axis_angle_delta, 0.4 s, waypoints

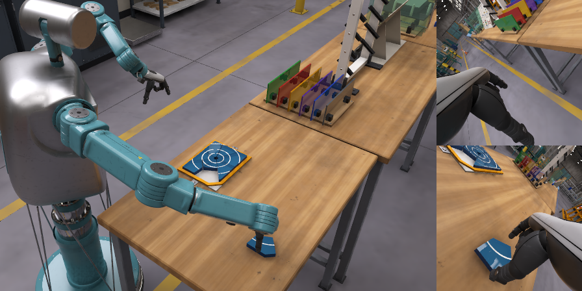R 481 -595 44, 0 1 -100, 78 62 0, 49, tips 15 3 125, 15 90 126, 6 44 74. L 447 197 104, 0 0 -100, -98 -22 0, 72, tips 15 12 123, 15 -105 124, 6 -44 74. Base. Camera -44 -1256 1028, 38 69 -61, 89 -46 3

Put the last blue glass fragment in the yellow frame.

right position: -0.1 0.0 -2.3; rotation: -0.89 0.33 -0.31 0.1; gripper: 4.9; thumb: 0.0 0.0 0.0; index: 0.0 0.0 0.0; middle: 0.0 0.0 0.0
left position: 0.0 0.0 0.0; gripper: 7.2; thumb: 0.0 0.0 0.0; index: 0.0 0.0 0.0; middle: 0.0 0.0 0.0
base: 0.0 0.0 0.0
